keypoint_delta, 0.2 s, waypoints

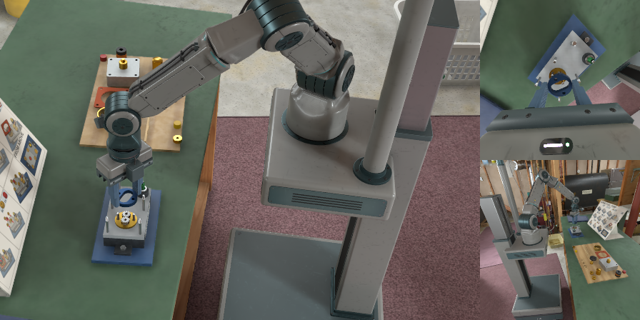R -154 1160 1116, 0 100 -1, 72 0 69, 48. Base. Camera 1286, 5 68 73, 100 -8 0

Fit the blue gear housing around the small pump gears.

R500509494511500497489500505 B500500500
